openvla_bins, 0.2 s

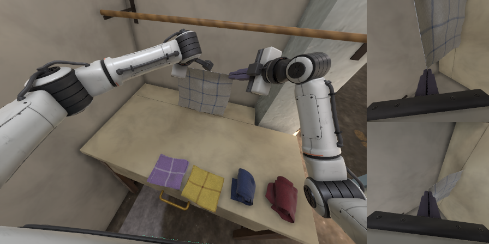R 199 -185 550, -32 -24 92, -22 96 18, 2. L -27 -249 607, -15 -22 96, -22 96 18, 2. Base. Head 6 49. Camera 1357, 0 -66 -75

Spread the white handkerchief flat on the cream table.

128 128 128 128 128 128 0 128 128 128 128 128 128 0 128 128 128 128 128
